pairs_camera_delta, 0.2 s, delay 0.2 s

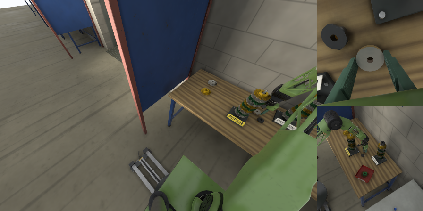R 852 53 916, 0 59 81, -70 -58 42, 55. Base. Camera 801, 0 -59 -81

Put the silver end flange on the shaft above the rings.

position x=-9 y=-55 z=-76 rotation rx=+0.0 ry=-0.8 rz=-1.1 grip=-7 | base forward=+0 left=+0 turn_left=+0.0
